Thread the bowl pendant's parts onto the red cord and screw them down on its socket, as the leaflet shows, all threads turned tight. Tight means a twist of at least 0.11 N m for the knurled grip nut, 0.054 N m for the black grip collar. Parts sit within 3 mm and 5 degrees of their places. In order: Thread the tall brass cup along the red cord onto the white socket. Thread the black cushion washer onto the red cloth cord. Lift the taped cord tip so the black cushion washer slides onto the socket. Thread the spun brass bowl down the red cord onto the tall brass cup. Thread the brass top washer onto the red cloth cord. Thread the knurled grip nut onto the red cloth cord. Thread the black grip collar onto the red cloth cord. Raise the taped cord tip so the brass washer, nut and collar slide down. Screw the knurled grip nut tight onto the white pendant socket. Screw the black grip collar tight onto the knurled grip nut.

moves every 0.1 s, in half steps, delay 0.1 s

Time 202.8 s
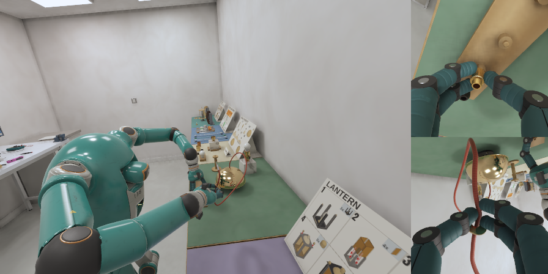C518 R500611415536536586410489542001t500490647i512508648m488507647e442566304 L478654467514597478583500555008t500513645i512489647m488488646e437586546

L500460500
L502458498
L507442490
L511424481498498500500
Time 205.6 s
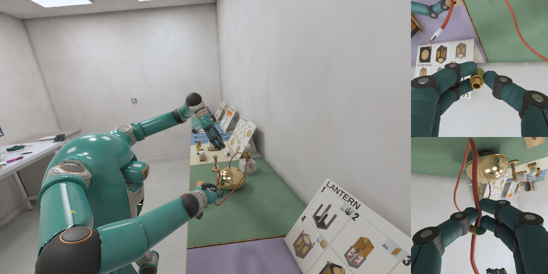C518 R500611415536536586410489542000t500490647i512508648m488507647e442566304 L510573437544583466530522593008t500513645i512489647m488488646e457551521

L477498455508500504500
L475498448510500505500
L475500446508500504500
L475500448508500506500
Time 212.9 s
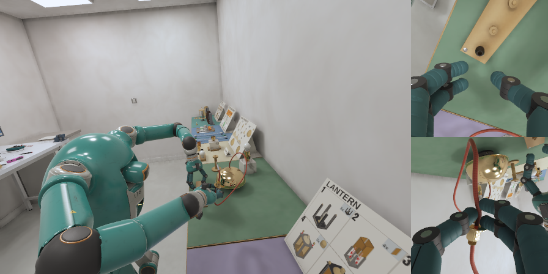C518 R500611415535536586410489542001t500490647i512508648m488507647e442566304 L478637459511598483583500555026t500522645i512479647m488479647e446577539

L500548500
L500530500
hold
hold
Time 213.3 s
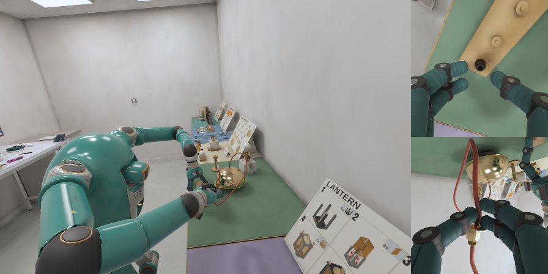C518 R500611415536536586410489542001t500490647i512508648m488507647e442566304 L478645459511598483583500555026t500522645i512479647m488479647e445582539

hold
L504518498
L508534496
L506536494
L504528494
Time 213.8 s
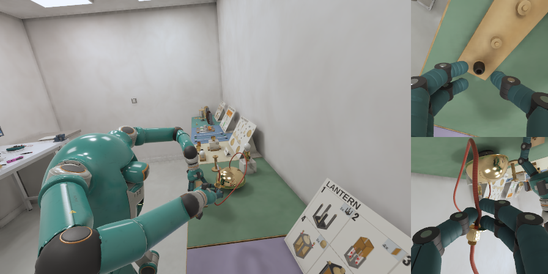C518 R500611415536536586410489542001t500490647i512508648m488507647e442566304 L479649458511598483583500555026t500522645i512479647m488479647e445585538

L502524496
L502520498
L502512498
hold
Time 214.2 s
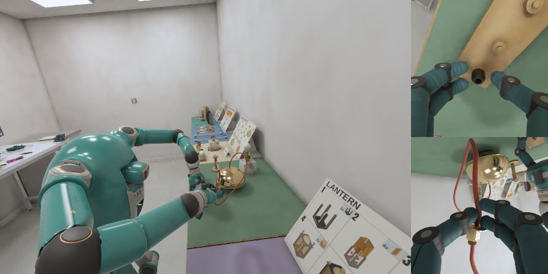C518 R500611415536536586410489542001t500490647i512508648m488507647e442566304 L480654457511598483583500555026t500522645i512479647m488479647e445588537

hold
Lt500496500i500504500m500504500
Lt500495500i500505500m500505500
Lt500495500m500505500
Lt500495500i500505500m500505500
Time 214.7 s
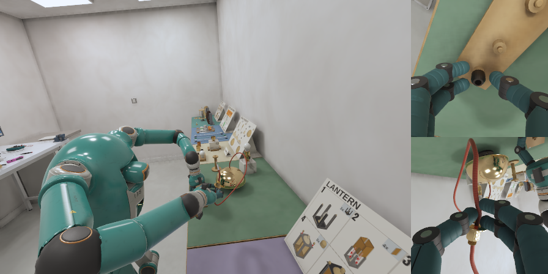C518 R500611415536536586410489542001t500490647i512508648m488507647e442566304 L480655457511598483583500555021t500519646i512481647m488482647e445588536

Lt500495500i500505500m500505500
Lt500495500i500505500m500505500
Lt500495500i500505500m500505500
Lt500500499i500505500m500501500
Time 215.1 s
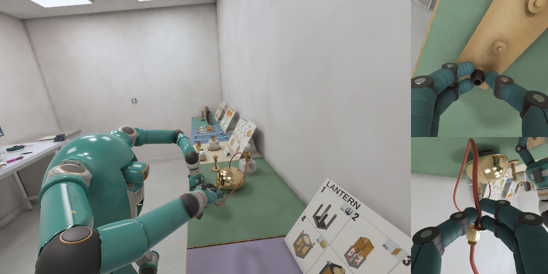C518 R500611415536536586410489542001t500490647i512508648m488507647e442566304 L480655457511598483583500555010t500514646i512487647m488486647e445588537

Lt500498499i500501499m500502499
Lt500495498i500502499m500504498
Lt500492497i500503498m500506497
Lt500494498i500503499m500505498
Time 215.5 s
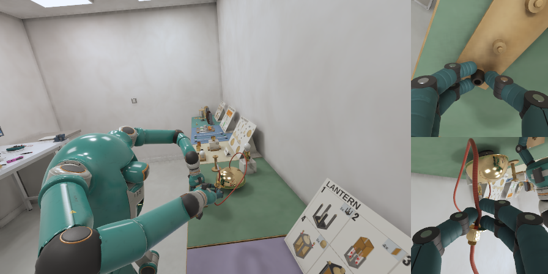C518 R500611415536536586410489542001t500490647i512508648m488507647e442566304 L480655457511598483583500555009t500514646i512488647m488487647e445588537

hold
hold
L500488500
L500476500e504480504
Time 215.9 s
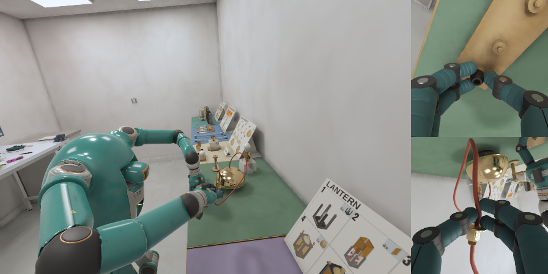C518 R500611415536536586410489542001t500490647i512508648m488507647e442566304 L480655457511598483583500555008t500513645i512489646m488487647e445588537

L500472500
L500468498
L502440494t500494498i500504498
L507412488498498500500
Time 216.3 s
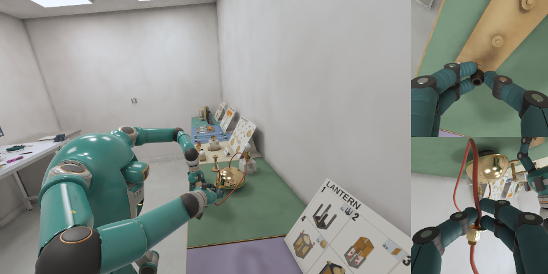C518 R500611415535536586410489542001t500490647i512508648m488507647e442566304 L480649457511598483583500555008t500513645i512489647m488487647e446584537

L513400485496490498500
L517398481494480498500i500503499m500505498
L519402479494474500500t500495498i500502499
L521404479492474500500m500504499e517448483
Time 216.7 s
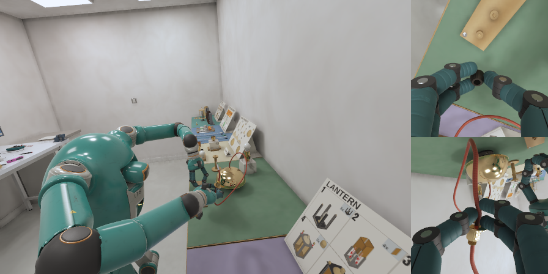C518 R500611415536536586410489542001t500490647i512508648m488507647e442566304 L482628454514597481579501562007t500513645i512489646m488487647e449575536

L523404479492474498500
L523402479492474498500
L521402477492474500500
L523402477492474500500
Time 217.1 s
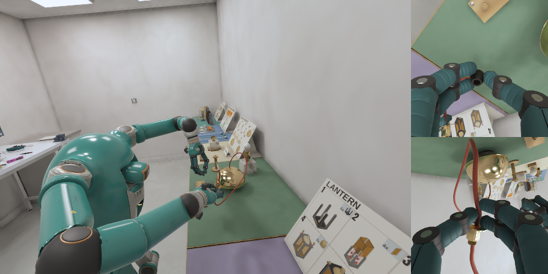C518 R500611415536536586410489542001t500490647i512508648m488507647e442566304 L487607449519596479565504576008t500513645i512489646m488487647e452564532

L524410475492474498500
L524414473494474498500
L524424469494474498500
L522438465492476498500
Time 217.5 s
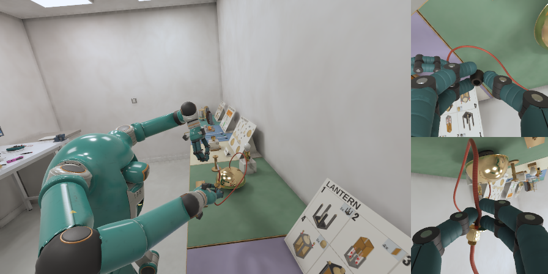C518 R500611415536536586410489542001t500490647i512508648m488507647e442566304 L492586444525594478548507587008t500512645i512489646m488487647e456554525

L522452459494480498500
L523462453496488498500
L523474447498490498500
L523486445498490498500
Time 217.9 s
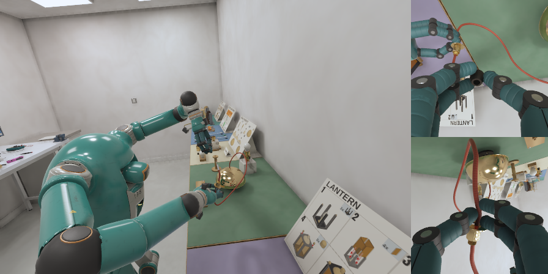C518 R500611415536536586410489542001t500490647i512508648m488507647e442566304 L497575435529593478535511593008t500512645i512489646m488487647e459547515

L524494439496492498500
L521500443496492500500
L514500465
Lm500506498
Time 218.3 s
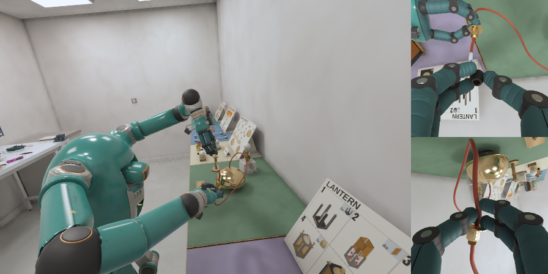C518 R500611415536536586410489542001t500490647i512508648m488507647e442566304 L502573423531593479529512595008t500512645i512489646m488487647e462545502

L500500500500500498500
hold
hold
hold
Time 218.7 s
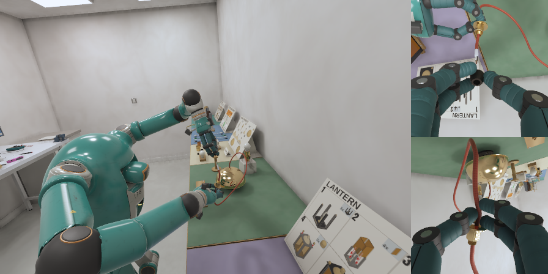C518 R500611415536536586410489542001t500490647i512508648m488507647e442566304 L503573421531593479528512595008t500513645i512489646m488487647e463544500

L500506498500500502500
L498514498500500504500
L498518498500502506500
L498516498502502506500
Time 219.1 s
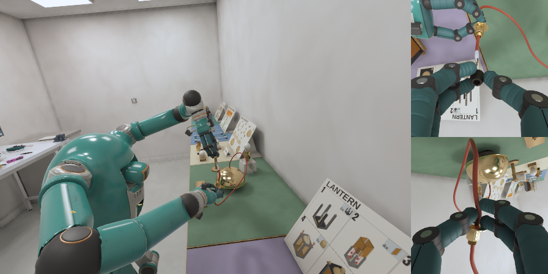C518 R500611415536536586410489542001t500490647i512508648m488507647e442566304 L503575421530593479528513595008t500513645i512489646m488487647e463545500

L500518496
L502522496
L502524496
L502524496
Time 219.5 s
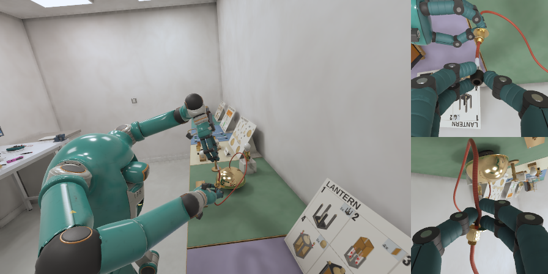C518 R500611414536536586410489542001t500490647i512508648m488507647e442566304 L503579420527594479528513595008t500513645i512489646m488487647e463547499

L504524494
L504522494
L502522496
L500520498
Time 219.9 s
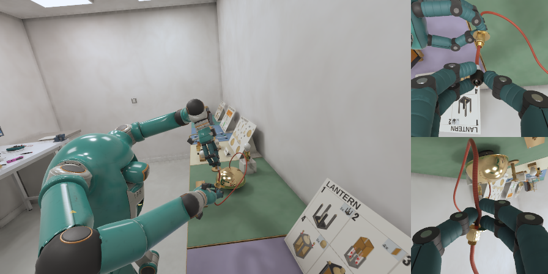C518 R500611415536536586410489542001t500490647i512508648m488507647e442566304 L504584419527594479528513595008t500513645i512489646m488487647e464550499

L502518498
L502516496
hold
L500502500
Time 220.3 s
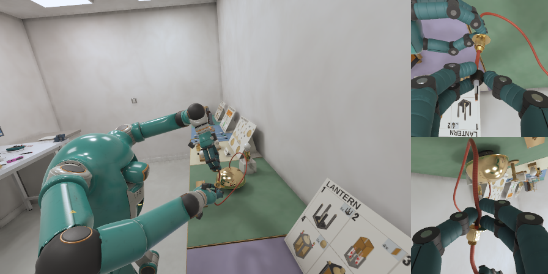C518 R500611415536536586410489542001t500489647i512508648m488507647e442566304 L504588418527594479528513595008t500513645i512489646m488487647e464552499

hold
hold
L502506498505502514500
L504514498510504529500
L504516496512504535500
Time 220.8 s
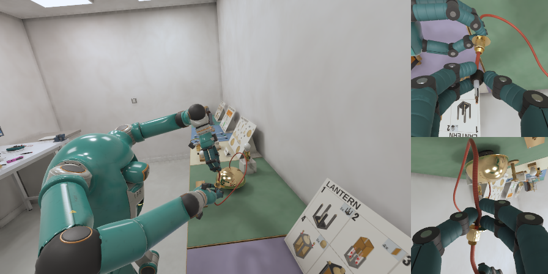C518 R500611415536536586410489542001t500489647i512508648m488507647e442566304 L504589418523595481528512595008t500513645i512489646m488487647e465552497

L502516496512504535500
L502514496512504533500
L502516496510504529500
L498518496508502504500
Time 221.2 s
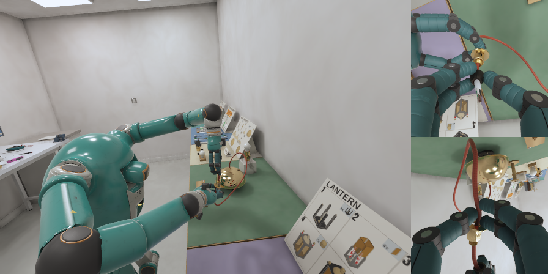C518 R500611415536536586410489542001t500489647i512507648m488507647e442566304 L504592418497599489528511595008t500513645i512489646m488487647e466553485

L494520498503500476500
L492522502502500462500
L492520502502498464500t500496499i500502500m500504498
L494512498499498480500t500499500i500501500m500502500
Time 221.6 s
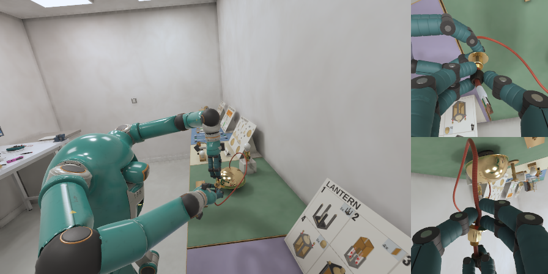C518 R500611415535536586410489542001t500489647i512507648m488507647e442566304 L503597417507599493530504595007t500513645i512489646m488488647e466553487

L498506498498500494500t500501500i500499500m500499500
Lt500502500i500498500m500498500
Lt500503500i500496500m500497500
Lt500504500i500495500m500496500
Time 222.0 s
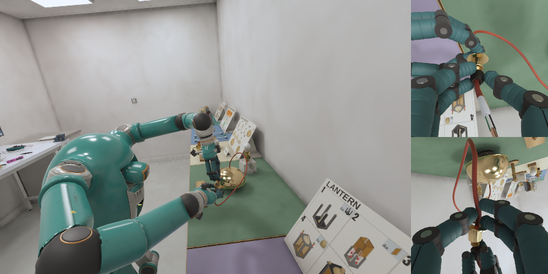C518 R500611414535536586410489542001t500489647i512507648m488507647e442566304 L503598417517598493530502595010t500514646i512488646m488486647e466554490

Lt500507500i500493500m500493500
Li500494500
hold
Lm500499500
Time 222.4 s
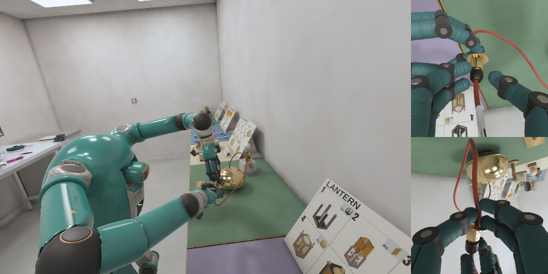C518 R500611415536536586410489542001t500489647i512507648m488507647e442566304 L503598417517598493530502595022t500520646i512482646m488480647e466554490

hold
hold
L496470502
L490440505
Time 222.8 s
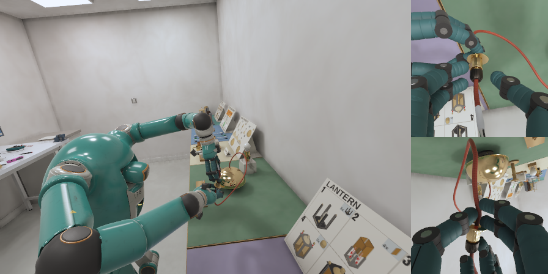C518 R500611415536536586410489542001t500489647i512507648m488507647e442566304 L503598417517598493530502595025t500522646i512480646m488479647e466554490

L488428505
L488432507
L487438511
L489448517500500498500
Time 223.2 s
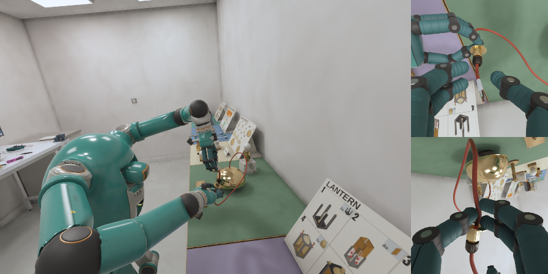C518 R500611415536536586410489542001t500489647i512507648m488507647e442566304 L501584418517598493530502595025t500522646i512480646m488479647e464546490

L488464531494504492500
L487480545487510485500
L487494555483512481500
L486502561483512481500
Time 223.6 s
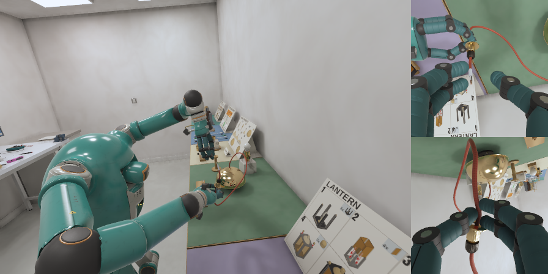C518 R500611414535536586410489542001t500489647i512507648m488507647e442566304 L498576424522597487533505594025t500522646i512480646m488479647e462543500

L489506555483512483500
L491508546481512481500t500499499m500501499
L494510530481514479500t500495499i500502500m500504499
L497512518481514477500t500498500m500502500
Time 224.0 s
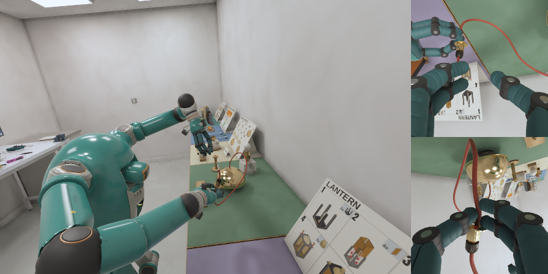C518 R500611415535536586410489542001t500489647i512507648m488507647e442566304 L496577436535590472543512590025t500522646i512480646m488479647e457549521

L500512506479516477500t500497500m500502500
L502514498477516477500t500501500m500499500
L504516496477514477500t500501500
L502516494479514477500
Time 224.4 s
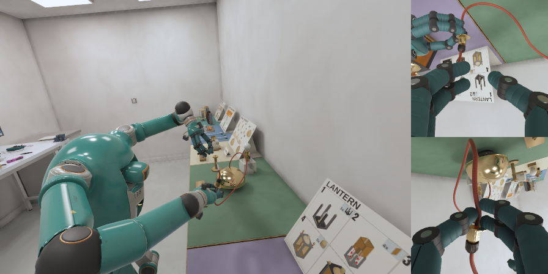C518 R500611415535536586410489542001t500489647i512507648m488507647e442566304 L496579438545577454555517582020t500519645i512481646m488482647e451558533

L502516494479516475500
L504514496477516475500
L502516496477514477500
L502516496479514477500
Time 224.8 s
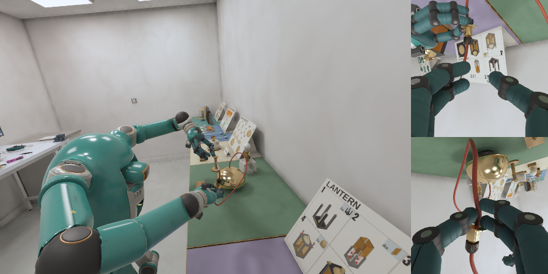C518 R500611414535536586410489542001t500489647i512507648m488507647e442566304 L497582436551559437567518572022t500520645i512481646m488481646e445569541

L504516494479516477500
L504516494477516475500
L504516494477514475500
L502516494479514477500e473540512
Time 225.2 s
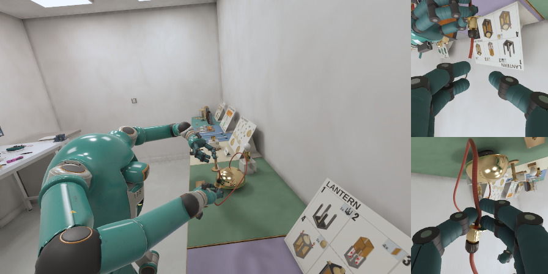C518 R500611414535536586410489542001t500489647i512507648m488507647e442566304 L498585434552538423578516561022t500520645i512481646m488481646e438581546

L504518494479516477500e475530511
L504518494477516475500e482518507
L504518492477516477500
L504516492477514477500
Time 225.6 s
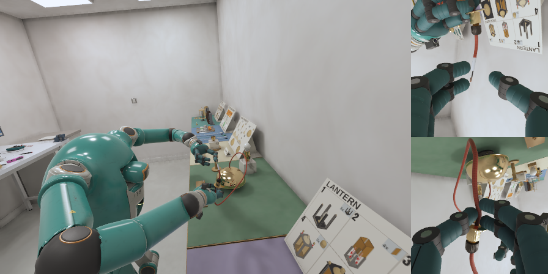C518 R500611415536536586410489542001t500489647i512507648m488507647e442566304 L498588433547515413587510549022t500520645i512481646m488481646e434587548

L508512496477512475500
L508514496477514475500
L504514494477516477500
L500516492479516479500
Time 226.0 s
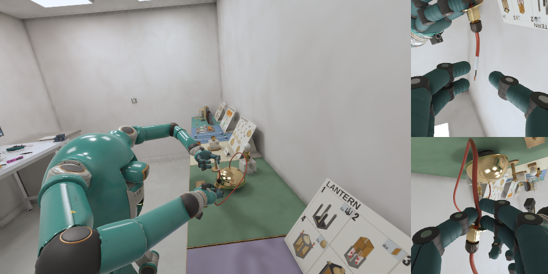C518 R500611415536536586410489542001t500489647i512507648m488507647e442566304 L500591431539492408592501539022t500520645i512481646m488481646e438578547

L500508496489510485500
hold
hold
hold
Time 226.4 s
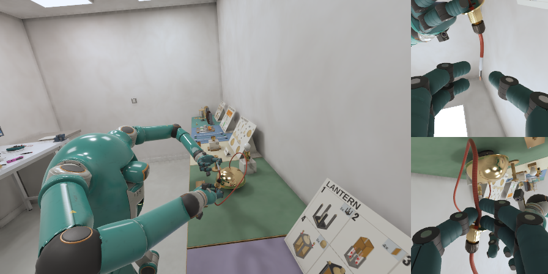C518 R500611415536536586410489542001t500489647i512507648m488507647e442566304 L500592431530480407595494532022t500520645i512481646m488481646e442580543

hold
L509496479498500500500
L518492459496500498500
L521490453
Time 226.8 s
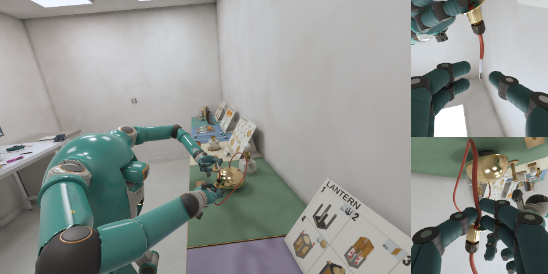C518 R500611415536536586410489542001t500489647i512507648m488507647e442566304 L501592427530479407595494532022t500520645i512481646m488481646e443580542

L516492463
L509496479
hold
hold
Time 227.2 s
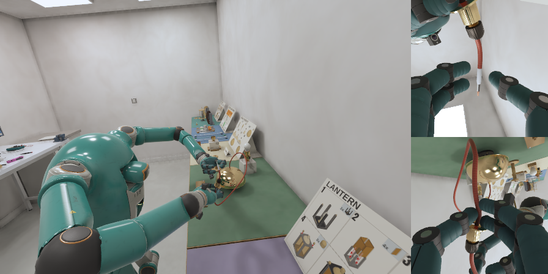C518 R500611415536536586410489542001t500489647i512507648m488507647e442566304 L504591421530478407595494532022t500520645i512481646m488481646e447583536

hold
L502498494500498498500
L503494486
L505494484
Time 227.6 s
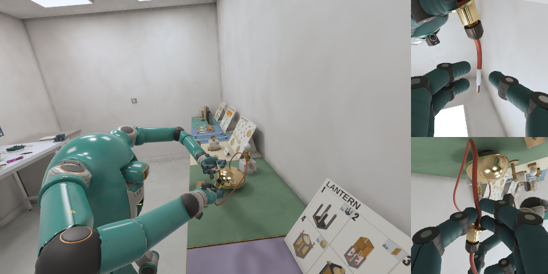C518 R500611415536536586410489542001t500489647i512507648m488507647e442566304 L504590420531478407594493533022t500520645i512481646m488481646e447583535

L505494486
L502496492
hold
hold
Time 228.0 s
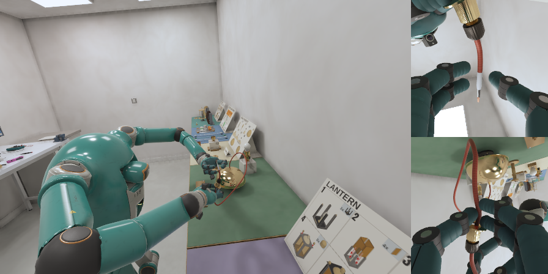C518 R500611415536536586410489542001t500489647i512507648m488507647e442566304 L505589417531478407594493533022t500520645i512481646m488481646e449584533

L500500500t500496500i500503500m500504500
Li500504500
Lt500495500m500504500
Lt500495500i500504500m500505500
Lt500495500i500504500
